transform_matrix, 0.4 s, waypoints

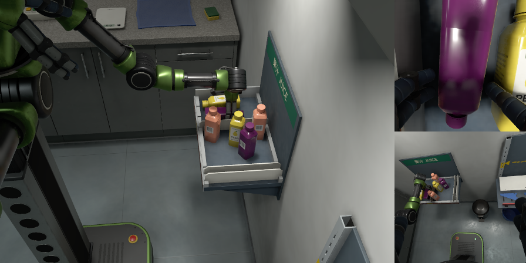R 218 -249 1704, 63 20 -75, 11 -98 -17, 126, tips 0 -75 146, 12 74 147, -12 74 147. L 631 301 965, -4 0 -100, 4 100 0, 60, tips 0 39 145, 12 -38 146, -12 -37 146. Base. Camera 400 -858 2090, 6 68 -73, 100 -9 0
right matrix: 0.767 0.113 0.631 0.218 -0.023 -0.979 0.204 -0.249 0.641 -0.171 -0.748 1.704; gripper: 0.126; thumb: 0.000 -0.075 0.146; index: 0.012 0.074 0.147; middle: -0.012 0.074 0.147
left matrix: -0.999 0.041 -0.036 0.631 0.041 0.999 0.002 0.301 0.036 0.001 -0.999 0.965; gripper: 0.060; thumb: 0.000 0.039 0.145; index: 0.012 -0.038 0.146; middle: -0.012 -0.037 0.146
base: 0.000 0.000 0.000

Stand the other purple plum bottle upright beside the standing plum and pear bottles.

right matrix: 0.767 0.114 0.632 0.219 -0.022 -0.979 0.204 -0.250 0.641 -0.170 -0.748 1.704
left matrix: -0.998 0.050 -0.035 0.631 0.050 0.999 0.004 0.300 0.035 0.002 -0.999 0.962; gripper: 0.056; thumb: 0.000 0.035 0.145; index: 0.012 -0.034 0.146; middle: -0.012 -0.034 0.146
base: 0.001 0.000 -0.001
